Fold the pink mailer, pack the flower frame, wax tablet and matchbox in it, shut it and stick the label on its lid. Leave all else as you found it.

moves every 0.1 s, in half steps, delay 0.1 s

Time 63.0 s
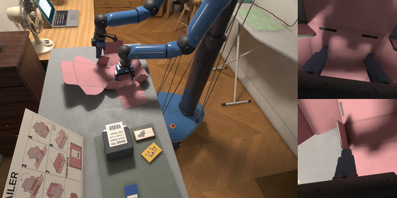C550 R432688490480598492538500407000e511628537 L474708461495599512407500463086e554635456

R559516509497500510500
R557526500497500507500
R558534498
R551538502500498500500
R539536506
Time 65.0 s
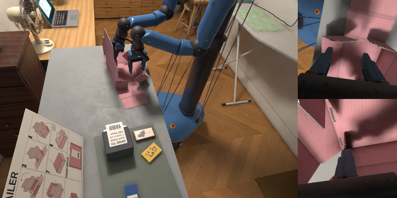C550 R454692493470595488538501408000e534637549 L495684458499600500407499462066e573639457

L505542484
L481510487
L466492487
L462490485
L463494487
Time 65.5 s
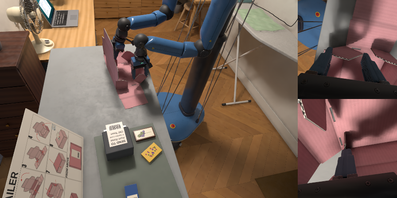C550 R454692493470595488538501408000e534637549 L496690454500600500407500462066e575639457

L466496487
L466500487
L465504489
L465508489
L466510487
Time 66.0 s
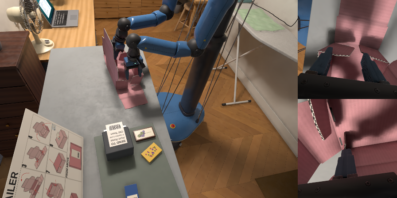C550 R454692493470595488538501408000e534637549 L487689450500600500408500462066e566638456

L470512490
L477514492
L485514496
R502512503499500496510 L490514497
R502484516500500493508 L493514497
